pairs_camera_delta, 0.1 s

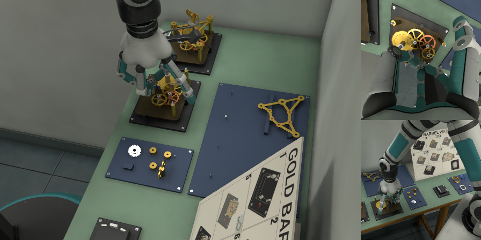R -62 -79 877, 6 62 78, -75 54 -38, 20, tips 0 -18 132, 94 -30 143, 11 14 132, -11 15 132, -94 -31 143. Base. Camera 711, -6 -62 -78

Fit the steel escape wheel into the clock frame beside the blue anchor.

position x=+0 y=+1 z=+1 grip=-15 thumb thumb_x=+0 thumb_y=+3 thumb_z=-2 index index_x=+0 index_y=+0 index_z=+0 middle middle_x=-2 middle_y=-2 middle_z=-2 ring ring_x=+2 ring_y=-2 ring_z=-2 little little_x=+0 little_y=+0 little_z=+0 | base forward=+0 left=+0 turn_left=+0.0
